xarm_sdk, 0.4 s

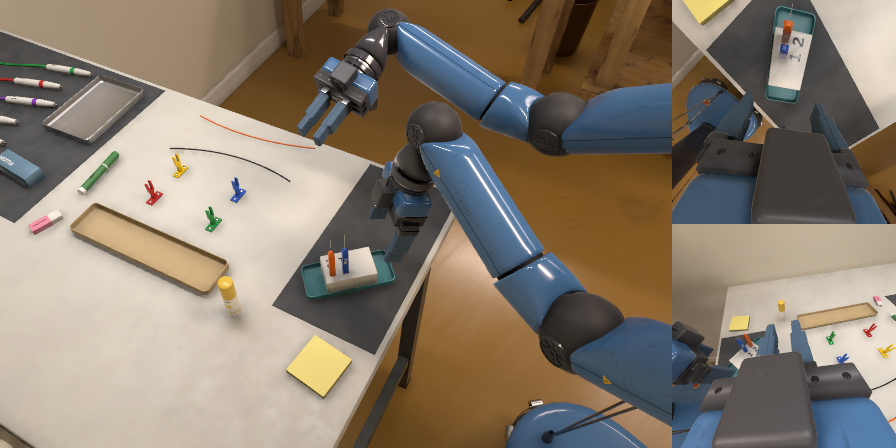R 739 -204 1083, 30 90 -33, 95 -27 13, 22. L 589 -134 960, 22 14 -97, 54 -84 0, 82. Camera 457 409 1683, 24 -58 -78, -94 -34 -3
right.set_servo_cartesian([739.4, -203.6, 1083.2, 158.3, -69.4, 94.6])
right.set_gripper_position(196)
left.set_servo_cartesian([588.7, -134.0, 959.8, 179.9, -15.1, 32.4])
left.set_gripper_position(745)

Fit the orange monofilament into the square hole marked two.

right.set_servo_cartesian([739.6, -203.7, 1083.1, 158.3, -69.4, 94.6])
left.set_servo_cartesian([588.0, -134.6, 963.0, 180.1, -15.0, 32.4])
